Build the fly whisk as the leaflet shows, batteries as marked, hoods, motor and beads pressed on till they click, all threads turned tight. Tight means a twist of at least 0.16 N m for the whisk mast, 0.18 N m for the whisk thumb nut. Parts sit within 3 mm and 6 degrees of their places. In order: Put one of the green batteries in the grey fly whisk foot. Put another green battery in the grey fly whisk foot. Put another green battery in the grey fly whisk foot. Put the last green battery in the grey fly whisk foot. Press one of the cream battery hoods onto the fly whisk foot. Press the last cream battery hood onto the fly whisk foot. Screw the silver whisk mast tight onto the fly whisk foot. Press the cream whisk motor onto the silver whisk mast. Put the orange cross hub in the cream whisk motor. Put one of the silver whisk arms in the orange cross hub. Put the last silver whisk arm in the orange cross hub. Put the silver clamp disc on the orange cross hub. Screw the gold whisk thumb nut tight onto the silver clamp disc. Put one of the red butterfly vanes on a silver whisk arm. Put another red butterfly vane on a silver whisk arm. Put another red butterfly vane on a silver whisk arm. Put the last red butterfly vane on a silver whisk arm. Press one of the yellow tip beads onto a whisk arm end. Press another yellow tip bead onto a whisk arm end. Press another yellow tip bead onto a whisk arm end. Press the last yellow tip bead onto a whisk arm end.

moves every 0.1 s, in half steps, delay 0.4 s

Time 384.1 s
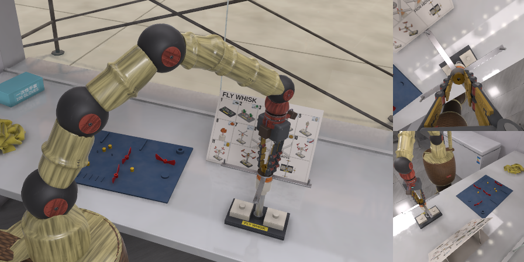C533 R568715524499600500564501423033e484597479

R499496498500452498500
R497496497500408500500
R496496499500384500500
R496496499500380500500
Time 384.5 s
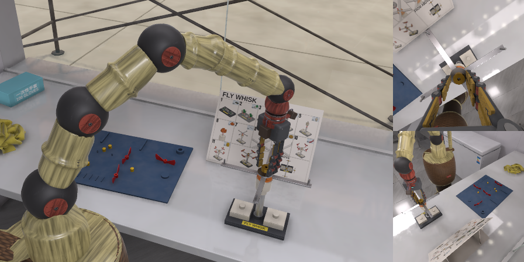C533 R568715524499600500564501423041e484597479

R497496497500380500500
R499496498500380500500
R499496498500380500500
R498496500500380500500
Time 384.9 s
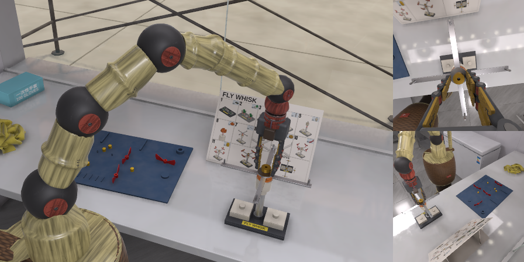C533 R568715524499600500595501468041e484597479

R498496500500382500500
R498496500500382498500
R497498497500380498500
R497496497500380500500
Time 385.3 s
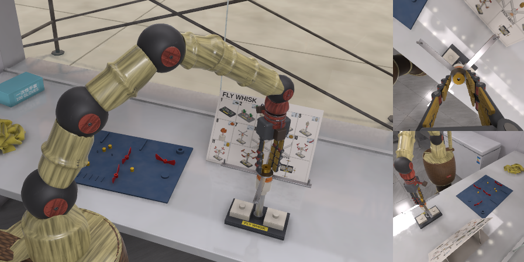C533 R568715524499600499585501552041e484597479

R499496498498380500500
R500496500498380500500
R498496501500380500500
R496496501500380500500
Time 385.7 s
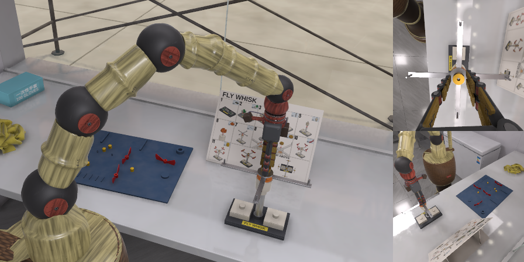C533 R568715524500600500515500599041e484597479

R496496499500380498500
R496496499500380500500
R496496499500380500500
R498496500500382500500
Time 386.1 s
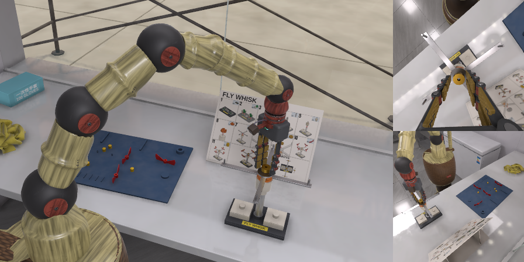C533 R568715524500600500434500575041e484597479

R496496499500382498500
R496496499500380498500
R496496499500380500500
R496496499500388500481
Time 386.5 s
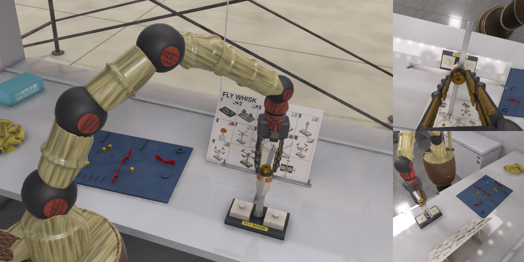C533 R568715524500600501400500497041e484597479

R499496498500428500500
R497496497
R496496499500496498500
R496496499
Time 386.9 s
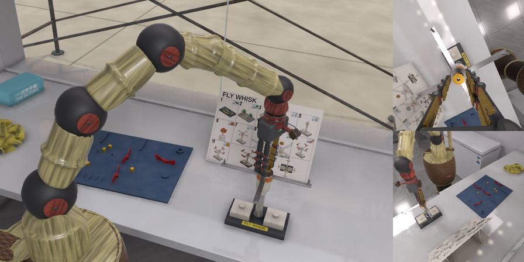C533 R568715524500600501438501422041e484597479

hold
hold
hold
R498496500500508500500
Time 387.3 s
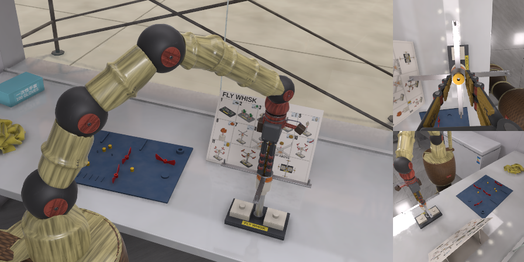C533 R568715524500600501465501406034e484597479

R498496500500548500490
R498496500500592500500
R498496500500616500500
R498496500500620500500
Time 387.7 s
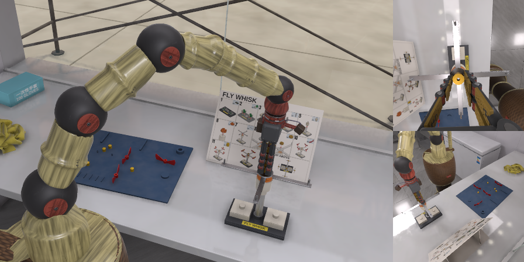C533 R568715524500600501465501406030e484597479

R498496500500620500500
R499496498500620500500
R499496498502620500500
R499496498502620500500
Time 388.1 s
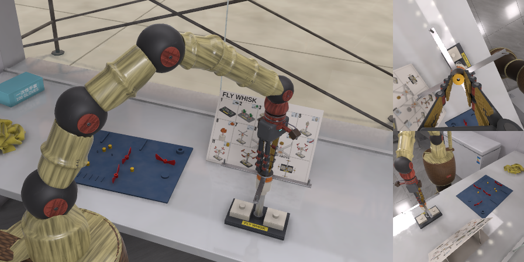C533 R568715524500600501421501438029e484597479

R497496497500620500500
R497496497500620500500
R497496497500620500500
R497496497500620500500
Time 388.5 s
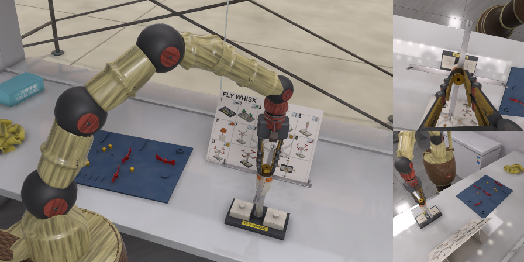C533 R568715524500600500402500521029e484597479

R497496497500620500500
R497496497500620500500
R497496497500620498500
R497496497500620498500
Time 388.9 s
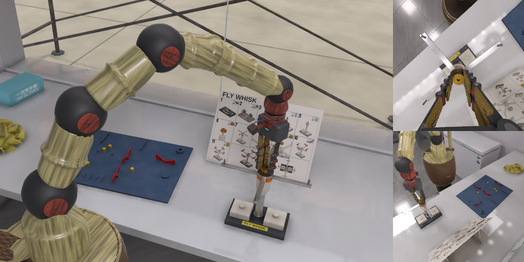C533 R568715524500600500453501588029e484597479

R497496497500620500500
R497496497500620500500
R495496497500620498500
R494496499500620498500
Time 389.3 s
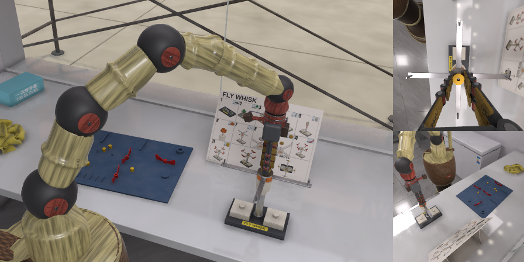C533 R568715524500600499538501593029e484598479

R494496499500620500500
R494496499500620500500
R496496499500620500500
R496496499500612500500
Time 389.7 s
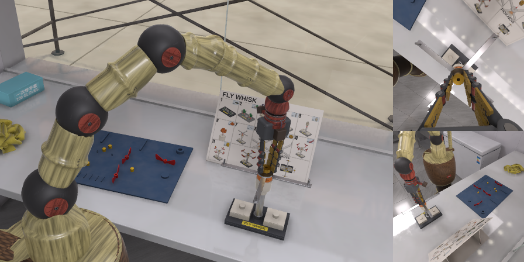C533 R568715524499600499595501531029e484598479

R496496499500572500500
hold
hold
hold
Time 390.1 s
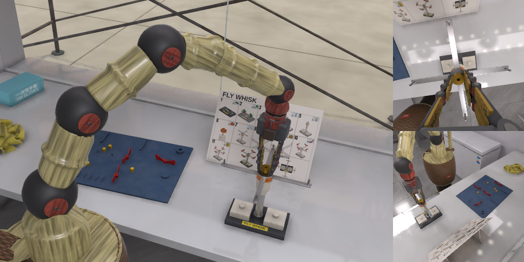C533 R568715524499600500585501447029e484598479

R496496499500500500513
hold
hold
hold
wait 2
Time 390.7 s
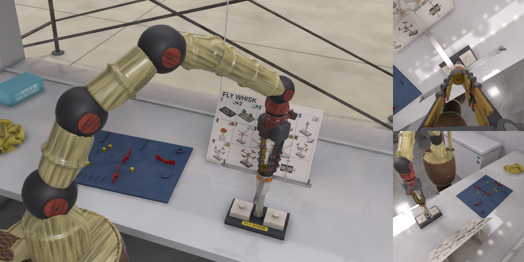C533 R568715524499600500564501423029e484598479

hold
hold
R496496499500474498500
R497496497500428498500
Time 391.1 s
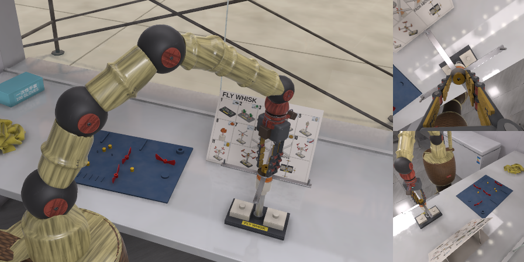C533 R568715524499600500564501423042e484598479

R497496497500394500500
R497496497500382500500
R498496500500380500500
R498496500500380500500
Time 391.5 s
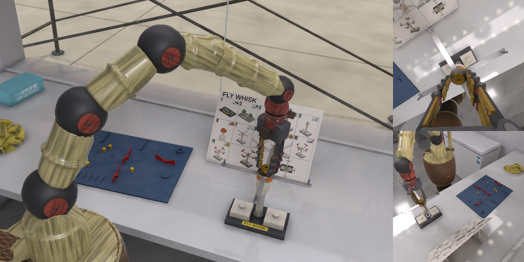C533 R568715524499600500574500432042e484598479

R499496498500380500500
R497496497500380500500
R497496497500380500500
R498496500500380500500
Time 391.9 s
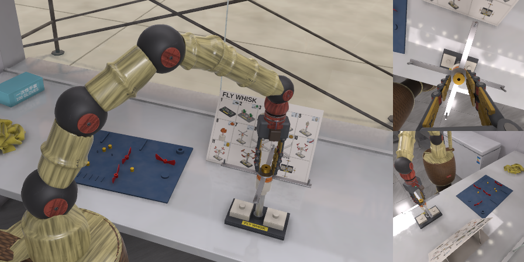C533 R568715524499600500599501511042e484598479

R498496500500380500500
R498496500500380498500
R499496498500380498500
R497496497498382500500
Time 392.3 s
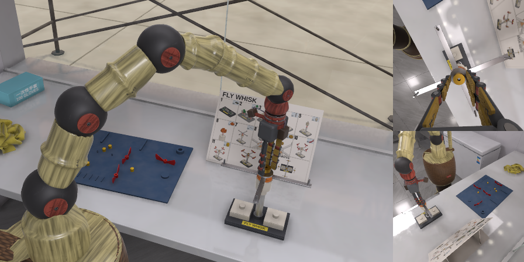C533 R568715524500600499555501583042e484598479

R496496499498382500500
R498496501500380500500
R498496500500380500500
R498496500500380500500
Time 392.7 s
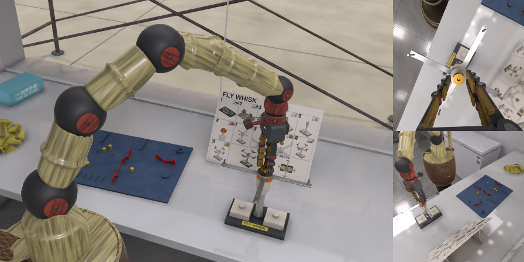C533 R568715524501600500471500596042e484598479

R496496499500380500500
R496496499500380498500
R496496499500380498500
R496494499500380500500
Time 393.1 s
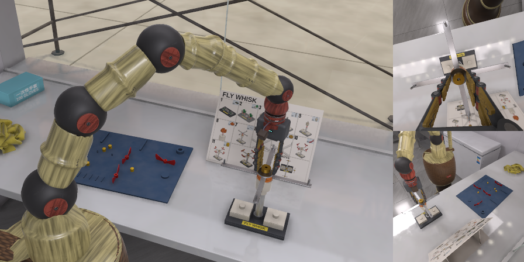C533 R568715524500600500408500540042e484598479

R496494499500380500500
R496496499500382500500
R496498499500408498480
R498496500500452498500
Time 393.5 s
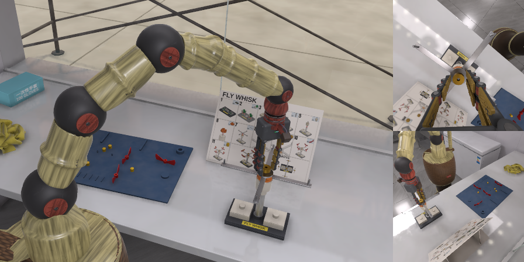C533 R568715524500600501411501455042e484597479

hold
hold
hold
hold
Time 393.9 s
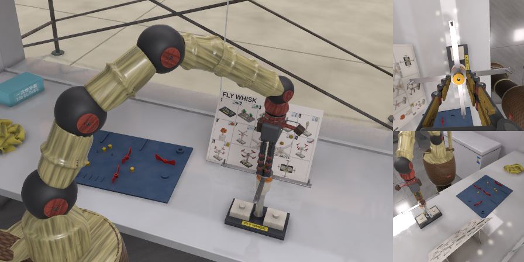C533 R568715524500600501464501407042e484598479

hold
hold
R497496497500526500490
R497496497500572500500
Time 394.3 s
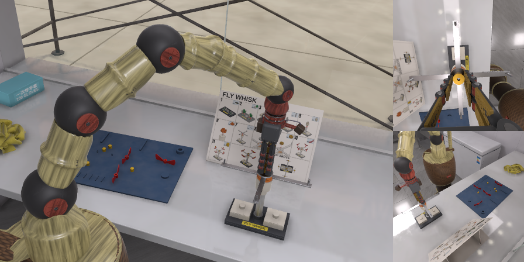C533 R568715524500600501465501406030e484598479

R497496497500606500500
R499496498500618500500
R499496498500620502500
R497496497500620502500
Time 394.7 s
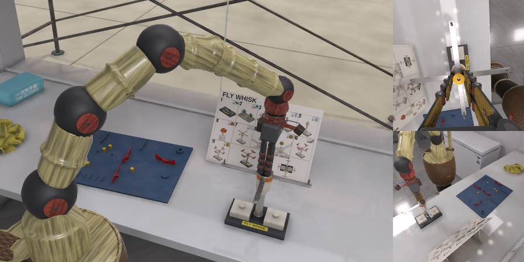C533 R568715524500600501453501412029e484598479

R497496497500620500500
R497496497500620500500
R497496497500620500500
R497496497502620500500
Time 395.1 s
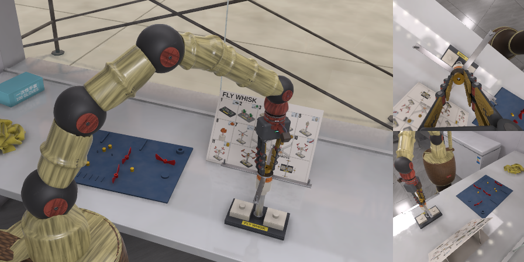C533 R568715524500600501403501477029e484598479

R497496497502620500500
R497496497502620500500
R497496497500620500500
R496496499502620500500
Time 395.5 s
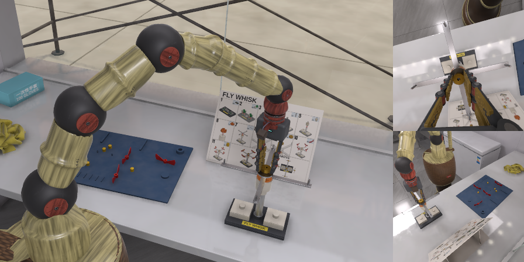C533 R568715524501600500420501560029e484597479

R496496499502620500500
R496496499502620500500
R496496499502620500500
R496496499502620500500
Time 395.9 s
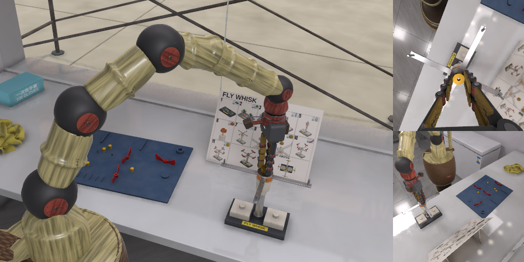C533 R568715524501600499495501600029e484598479

R496496499500620498500
R496496499500620498500
R496496499500620498500
R496496499500620500500
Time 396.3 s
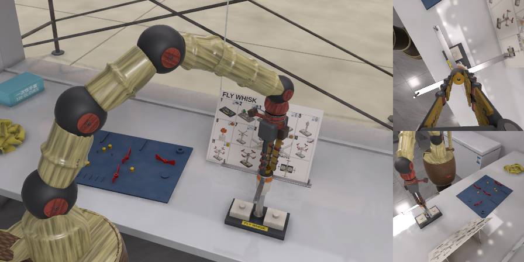C533 R568715524499600499573501568029e484598479

R496496499500620500500
R496496499500620498500
R496496499500594498500
R496496499500548500500
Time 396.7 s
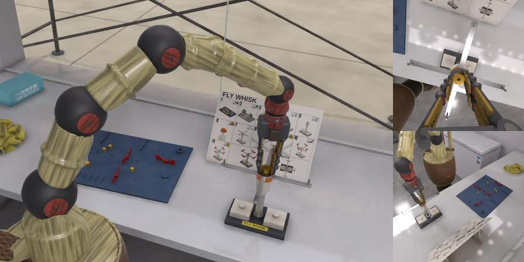C533 R568715524499600499599501488029e484598479

hold
hold
R496496499500500500512
hold
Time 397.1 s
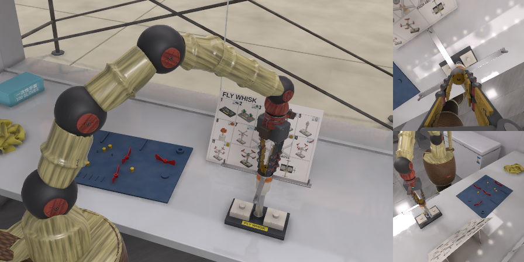C533 R568715524499600500565501424029e484598479

hold
hold
hold
hold
R499496498500492500500
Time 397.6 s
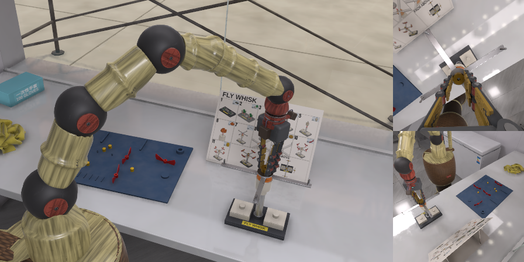C533 R568715524499600500563501423030e484598479

R499496498500450500500
R499496498500406498500
R496496499500386498500
R496496499500382500500
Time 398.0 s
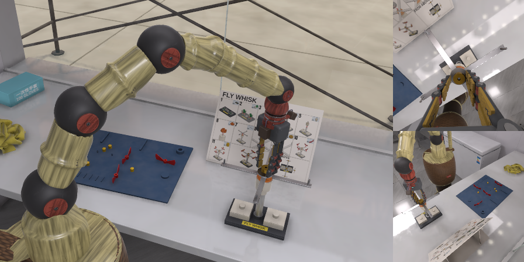C533 R568715524499600500564501423041e484598479

R497496497498380500500
R499496498500380500500
R499496498500380500500
R499496498500380500500
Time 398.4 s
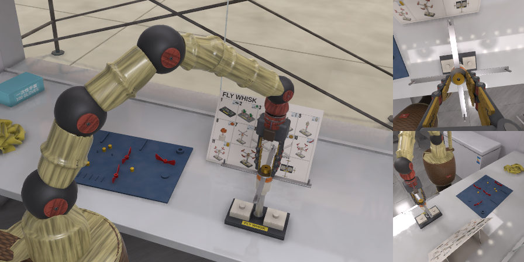C533 R568715524499600500595501468041e484598479

R498496500500380500500
R498496500500380500500
R498496500500380500500
R497496497500380498500
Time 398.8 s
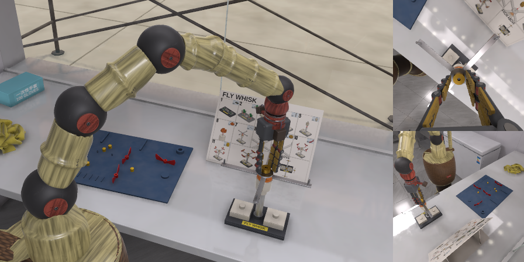C533 R568715524500600499585501552041e484598479

R496496499500380498500
R496496499498380500500
R498496500498380500500
R498498500500382500500
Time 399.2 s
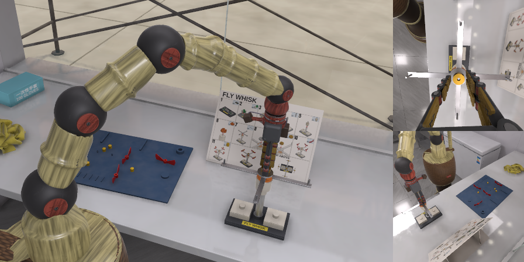C533 R568715524500600499515501599041e484598479

R498496500500382500500
R496496499500380500500
R496496499500380500500
R496496499500380500500
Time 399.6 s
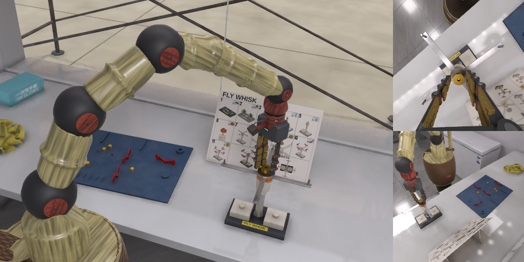C533 R568715524501600500434501575041e484598479

R496496499500380498500
R498496500500380498500
R496496499500380500500
R496496499500388500481
